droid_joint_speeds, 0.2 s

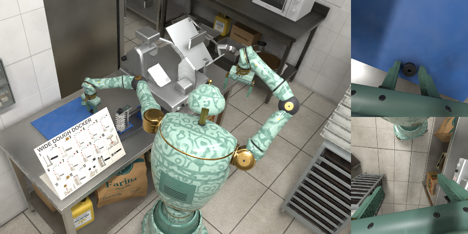R joints 158 23 -92 88 -91 141 -161, 338 -85 459, 0 0 -100, 0 100 0, 110. L joints 98 36 101 81 -62 -95 -94, 217 715 22, -1 1 -100, 9 100 1, 37. Torso joints 268. Base. Camera -979 -215 1498, 67 22 -71, 40 -91 11

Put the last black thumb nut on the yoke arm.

[0.00, 0.00, 0.00, 0.00, 0.00, 0.00, 0.00, 0.00, -0.01, 0.01, 0.01, 0.00, 0.00, 0.00, -0.01, 0.81, 0.000, 0.000, 0.000, 0.00]
